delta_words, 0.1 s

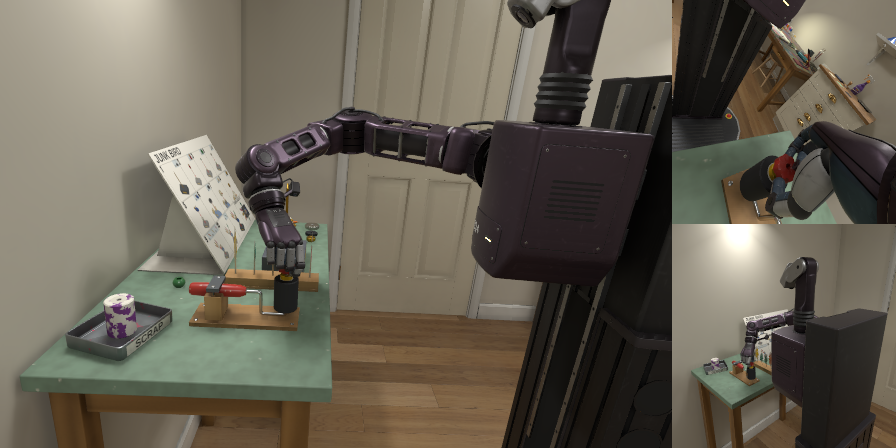R -67 304 647, 0 100 0, 59 0 -81, 14, tips 14 21 91, 14 59 92, 5 36 62, -8 33 56, -18 32 50. Base. Camera 400, 2 30 95, 100 -7 0

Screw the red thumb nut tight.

R left 1 up 1 away 1 cw 20 close 14t501507497i502488496m500500497r500500498l501501498
